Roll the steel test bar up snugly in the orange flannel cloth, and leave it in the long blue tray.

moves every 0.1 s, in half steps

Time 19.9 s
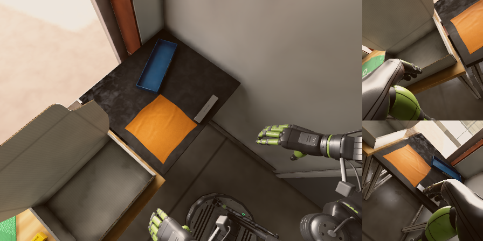C570 R588635279500600500413500549096t515488623i521606624m504606625r487607622l472604602e678618259 L504655221500600500587500451096t515512623i521394624m504394625r487393622l472396602e488607142

R499498498 L499498498
R499494498 L499494498
R499484498e500486500 L499484498e501486502
R498470496e500470500 L499470498e501470502
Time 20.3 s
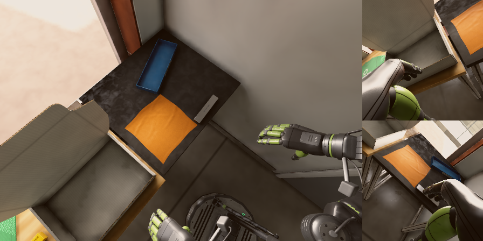C570 R588633279500600499413500549096t515488623i521606624m504606625r487607622l472604602e678617259 L504653221500600500587500451096t515512623i521394624m504394625r487393622l472396602e488606142

R498456496e500460500 L499458498e501460502
R499448498e497458504 L499450498e503456501
R499452498e499458503 L499452498e501456502
R499456498e500458500 L499456498e501458502
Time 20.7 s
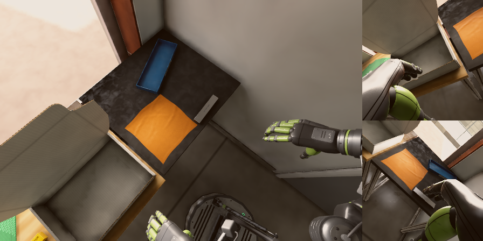C570 R588623279500600499413500549096t515488623i521606624m504606625r487607622l472604602e678607260 L504643221500600500587500451096t515512623i521394624m504394625r487393622l472396602e488597142

R499456498e500458500 L499458498e501460502
R499458498e500460500 L499458498e501460502
R499460498e500460500 L499460498e501460502
R499458498e500460500 L499458498e501460502
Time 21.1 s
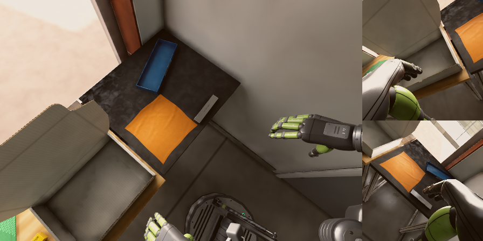C570 R588615279500600499413500549096t515488623i521606624m504606625r487607622l472604602e678598260 L504635221500600500587500451096t515512623i521394624m504394625r487393622l472396602e488588142

R499458498e500462500 L499460498e500460500
R498460496e500462500 L501462497e500462500
R500462496e502464499 L500464496e500462500
R501464497e502464499 L500464496e498462501
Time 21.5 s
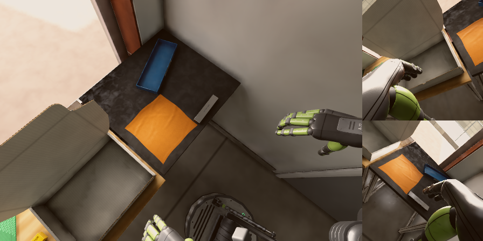C570 R588605279500600499413500549096t515488623i521606624m504606625r487607622l472604602e678590260 L504625221500600500587500451096t515512623i521394624m504394625r487393622l472396602e488579142

R501470497e504464495 L499470498e497464504
R499482498e504476495 L499482498e499478503
hold
hold
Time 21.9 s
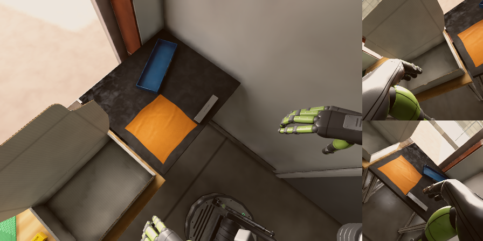C570 R588603279500600499413500549096t515488623i521606624m504606625r487607622l472604602e678585259 L504623221500600500587500451096t515512623i521394624m504394625r487393622l472396602e488574142

hold
L501496497
hold
B503499498
B511498492
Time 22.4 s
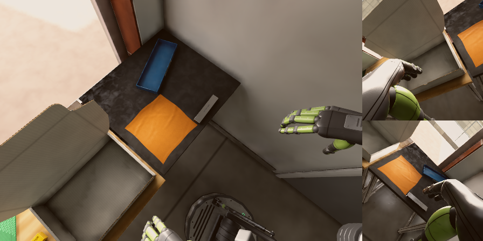C570 R588602279500600499413500549096t515488623i521606624m504606625r487607622l472604602e678585259 L504622222500600500587500451096t515512623i521394624m504394625r487393622l472396602e488575143

B521496483
B531494475
B540492469
B547490464
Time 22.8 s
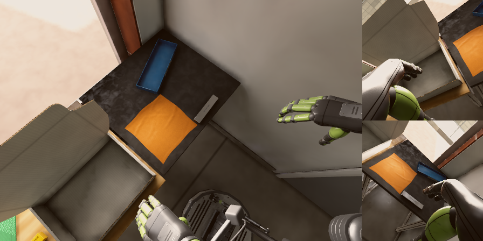C570 R587602287500600500417500555096t515488623i521606624m504606625r487607622l472604602e675585262 L499622236499600500583501445096t515512623i521394624m504394625r487393622l472396602e477575159

B553489460
R499498498 B555488457
B556488456
B553488458
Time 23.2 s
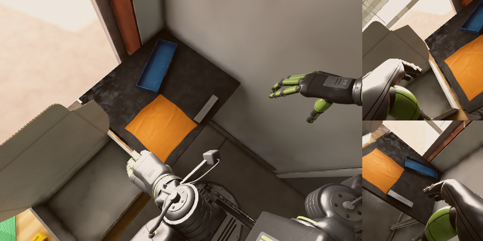C570 R584603305500600499424500565096t515488623i521606624m504606625r487607622l472604602e669585267 L490623265500600500576500435096t515512623i521394624m504394625r487393622l472396602e459574191

B550489461
B545490465
B538492470
B530494477
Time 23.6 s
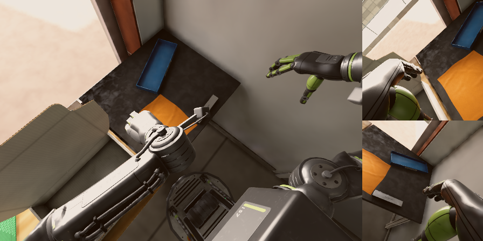C570 R584603320500600499432500573096t515488623i521606624m504606625r487607622l472604602e665585272 L487623290500600500568500427096t515512623i521394624m504394625r487393622l472396602e448574219

B519496485
B509498493
hold
hold
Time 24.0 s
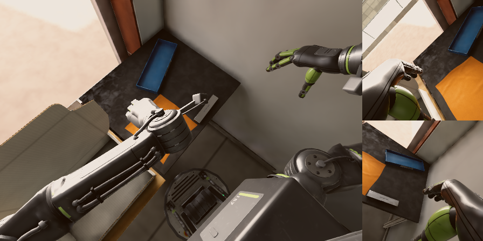C570 R585603323500600499434500575096t515488623i521606624m504606625r487607622l472604602e664585273 L487622296500600500566500425096t515512623i521394624m504394625r487393622l472396602e446574227

hold
hold
hold
hold
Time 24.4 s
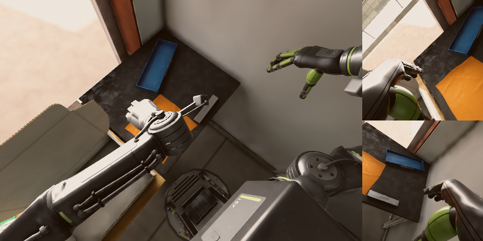C570 R585603322500600500434500575096t515488623i521606624m504606625r487607622l472604602e664585274 L487622296500600500566500425096t515512623i521394624m504394625r487393622l472396602e446574227

hold
hold
R489512501500498500500t500501501i500499501m500498500r500498500l500499501 L499506485500506500500t500498501i500502501m500502500r500503500l500502501
R473530510500496500500t500505502i500497501r500495500l500496502 L496514475500516500500t500495502i500503501r500506500l500504502
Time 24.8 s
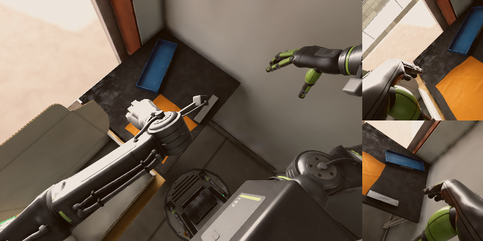C570 R584604323499600499434500575096t515488623i521605624m504606625r487606622l472604602e664585275 L487623295499600500565500424096t515512623i521395624m504394625r487394622l472396603e445575226

R458550518500494500500t500504501i500497501m500496500l500497502 L493524465500524500500t500496501i500504501m500504500r500504500l500503501
R448564526502494499500t500510502i500494501m500498500r500494500l500495502 L491532457500530500500t500493501i500506501m500511500r500505500l500505503
R444568527502492499500t500519503i500489503m500496501 L491534453500532500500t500495500i500505500r500505500l500505503
R443568526501492502500t500505500i500495500m500495500r500495500l500496502 L492534452502532499500t500490500i500510500m500509500r500510500l500506503
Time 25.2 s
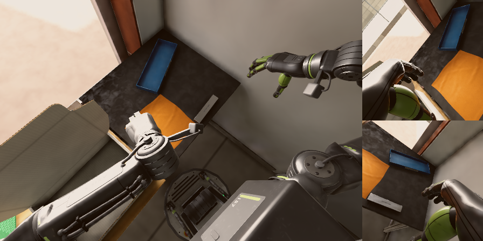C570 R573617328500600499430501571086t515500626i521598626m504602625r488599622l472598605e660585285 L485630287499600500547500412087t515505624i521402626m504404625r488401622l472402606e437581217

R445570525501492502500i500498499r500495500l500497502 L494536451501532497500t500492500i500510500m500505500r500505500l501507503
R446570527502492499500t500495498i500496498m500491499r500495500l501495503 L494536451499534498500i500508500m500505500r500509500l501507503
R446570527502492499500t500501499m500495500r500495500l501499501 L494538455500534500500t500495499m500505500r500505500l500508502
R448570526503494501500t500504500i500494499m500495500r500495500l500497501 L493540458500532500500t500491500i500509500m500510500r500510500l500506501e478530442
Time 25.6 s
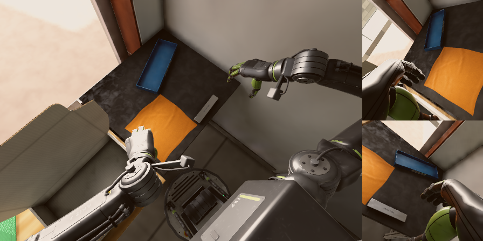C570 R561633334500600499425501567078t515500624i521592626m504593625r488593622l472594607e654591300 L484638277500600500523500403070t515496625i521412626m504411625r488411622l473411609e431589204

R451574524503494501500t500505500m500495500r500495500l500496501 L493542458500532500500t500490500i500504500m500505500r500505500l500504500
R455574522503492501500t500505500i500495500m500495500r500495500l500494502 L493542461500532500500t500491500i500508500m500505500r500510500l500504500
R460578519503492501500t500504500i500496500m500495500r500496500 L494546463499534498500t500498500m500505500r500505500l500504500
R466580516500494500500t500504500i500496500m500495500r500496500l499499499 L495548466500534500500t500498500r500505500l500504500
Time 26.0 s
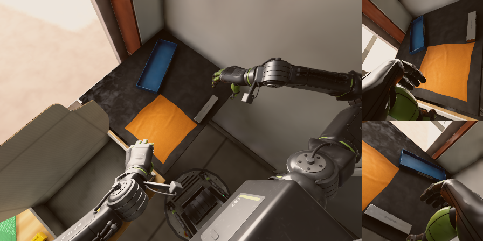C570 R551650339500600500422500562066t515506624i521586625m504588625r488587622l473586610e647602311 L483648269500600500498500400052t515486625i521420626m504418625r488421622l472418609e427596191

R471584513500494500500t500502500i500499500m500499500r500497500l499500499 L496552468500532500500t500497500i500505500m500505500r500505500l500504500
R474584511503494501500t500509500i500496500m500498500r500497500l499500499 L497554472502532499500i500506500m500505500r500505500l500504500
R481586508503494501500t500503500i500498500m500497500l499503498 L496558475502532499500t500496500i500506500m500505500r500505500l500504500
R487588505502494499500t500506500i500496500m500497500l499503498 L496562480500532500500t500495500m500505500r500504500l500504500e499522478
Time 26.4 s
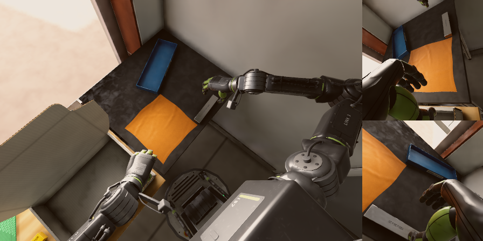C570 R546670342500600500419500558056t515512624i521582625m504585625r488583622l473582611e641612316 L482661263500600501474500404042t515483625i521427626m504425625r488426622l472423609e427604182

R491588505500494500500t500499500i500501500m500498500l500502499 L497566486500532500500t500495500l500504500
R495586503501494502500i500501500m500499500l499503499 L498568492500532500500t500496499i500503499r500501500
R500568500 L500558496500526500500t500492498i500505499m500502499l500501500
R501548497502498499500 L501542497500520500500t500499500i500499500m500501500
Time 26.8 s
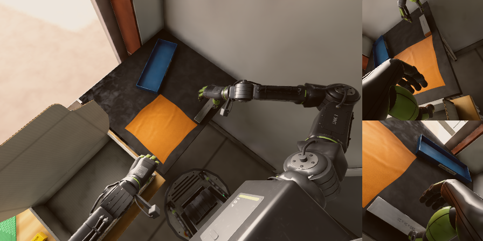C570 R544688343500600500417500555056t515512624i521583625m504583625r488583622l473581611e638620316 L482675262500600500453500412032t515477624i521431625m504428625r488428622l472426609e427609181

R501524497500498500500t500499500 L501520497i500498500
R501506497e496498502 L501504497
Re497490504
hold
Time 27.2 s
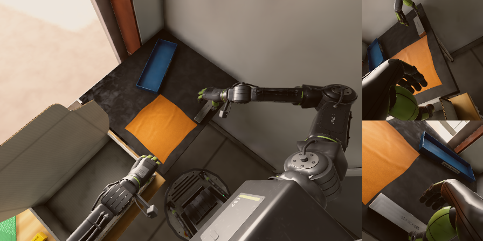C570 R544691342500600500416500554057t515511624i521583625m504583625r488583622l473581611e638621317 L482678262500600500449500414034t515477625i521429625m504429625r488428622l472426609e427609182

hold
hold
hold
R501494497
L500496496
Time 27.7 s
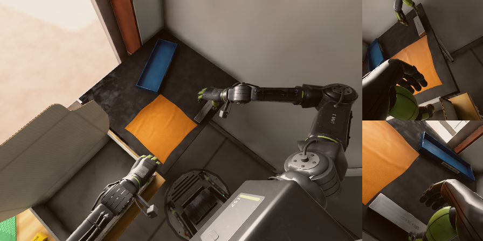C570 R545691342500600500416500554057t515511624i521583625m504583625r488583622l473581611e638620317 L482678262500600500449500414034t515478625i521429625m504429625r488428622l472426609e427609182

hold
hold
hold
R504510500i500499500l499503498
R509524500t500501500r500498500l499504498
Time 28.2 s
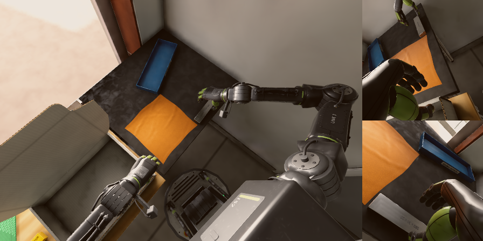C570 R545692343500600500416500554057t515511624i521583625m504583625r488583622l473581611e638621317 L482677261500600500449500414034t515478625i521429625m504429625r488428622l472426609e427609182

R509534500t500506500i500497500m500499500l499502498
R507538501502502499500t500503500i500497500m500497500r500497500l499505498
R504538500t500506500i500497500m500498500l500499498
R504536500t500501500m500497500r500498500l500500499
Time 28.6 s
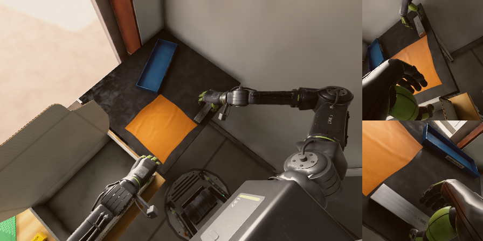C570 R546700343500600500416500555050t515515625i521579625m504581625r488580622l472584610e637624316 L482677261500600500449500414034t515478625i521429625m504429625r488428622l472426609e427609182

R502526499t500504500i500498500m500499500l500497500
R501518497t500499500i500499500m500498500
R501508497
Rt500498500
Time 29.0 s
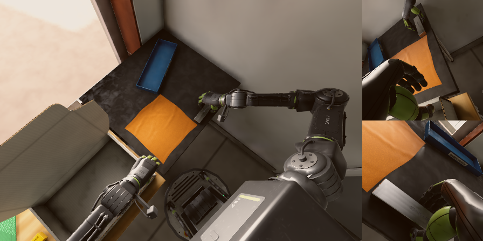C570 R546704343500600500416500555047t515517624i521578625m504579625r488579622l472581609e636626316 L482677261500600500449500414034t515478625i521429625m504429625r488428622l472426609e427609182

Ri500501500
hold
Rt500504500i500495500m500495500r500495500l500496500 L502498499
R504500498
R504494498m500495500r500495500
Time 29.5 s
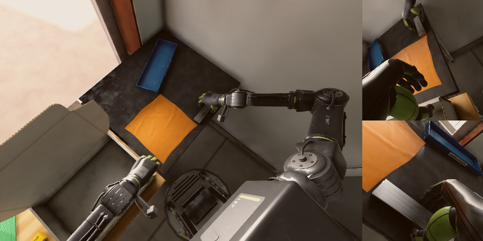C570 R546704343500600500416500555043t515517624i521575625m504575625r488576622l472578610e636626316 L482677261500600500449500414034t515478625i521429625m504429625r488428622l472426609e427609182

Rt500504500i500495500m500495500r500495500l500496500
R499494498t500504500i500495500m500495500r500495500l500496500
Rt500504500i500495500m500495500r500495500l500496500
Rt500499500i500495500m500495500r500495500l500496500
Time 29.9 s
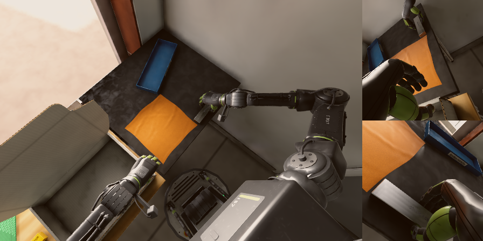C570 R547704343500600500417500555034t515521625i521570626m504570625r488570622l472574609e637625316 L482677261500600500449500414034t515478625i521429625m504429625r488428622l472426609e427609182

R501496497t500506499i500497499m500499499r500495500l500493500
R501496497t501518496i500492498m500496498
Rt503530491i500487496m500494497r500496499
Rt503531489i500485495m500492497r500495498
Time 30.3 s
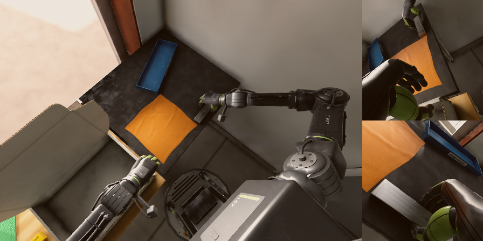C570 R547704343500600500416500555032t515522624i521569625m504569625r488568622l472567610e637625316 L482677262500600500449500414034t515478625i521429625m504429625r488428622l472426609e427609182

Rt503531489i499483495m500491497r500494498l500498500
R499494498
R499490498t503530490r501495499
R499484498
R499472498
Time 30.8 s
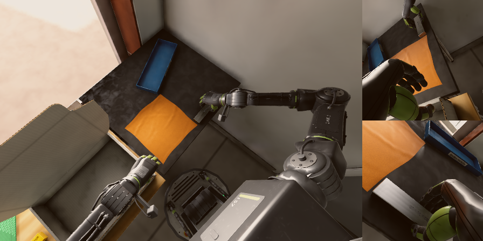C570 R547703343501600500416501555030t516524624i520569625m504568625r488567622l472565610e637625316 L482677262500600500449500414034t515478625i521429625m504429625r488428622l472426609e427609182

R496458497
R492442493
R483424489
R465424480501502502500t500530490i500482495
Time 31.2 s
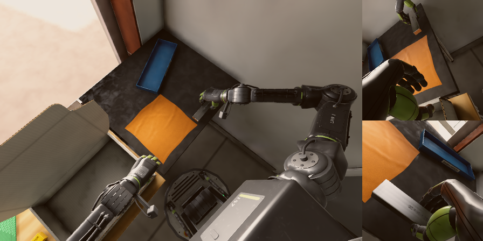C570 R544691342500600501417500555030t517524624i520569625m504568625r488567622l472565610e638621317 L482677262500600500449500414034t515478625i521429625m504429625r488428622l472426609e427609182

R445442468
R424462459498502501500
R413478456500504500500
R408488452500504500500
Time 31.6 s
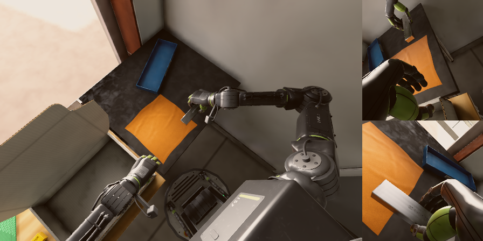C570 R528685334500600500418500557030t516524624i520569626m504568625r488567622l472565610e627631321 L482677262500600500449500414034t515478625i521429625m504429625r488428622l472426609e427609182

R408492452500504500500
R407492450500504500500
R408492452500504500500
R409494453501504502500
